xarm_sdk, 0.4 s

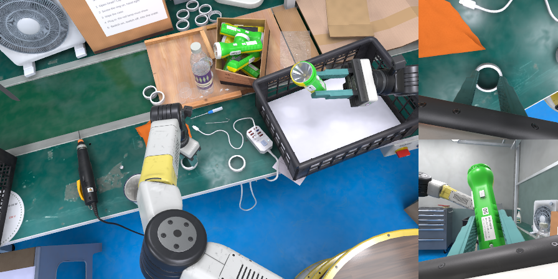R 646 64 291, 8 96 25, 96 -14 24, 38. L 659 437 32, -1 0 -100, -75 -67 0, 35. Camera 234 335 976, 45 2 -89, -22 -97 -13
right.set_servo_cartesian([646.3, 64.1, 290.6, 44.0, -69.4, -140.6])
right.set_gripper_position(295)
left.set_servo_cartesian([659.5, 437.2, 31.6, 179.7, 0.2, -48.2])
left.set_gripper_position(272)

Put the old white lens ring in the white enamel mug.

right.set_servo_cartesian([646.2, 64.1, 290.9, 43.8, -69.4, -140.4])
right.set_gripper_position(220)
left.set_servo_cartesian([659.4, 437.8, 31.5, 179.7, 0.2, -48.2])
left.set_gripper_position(63)
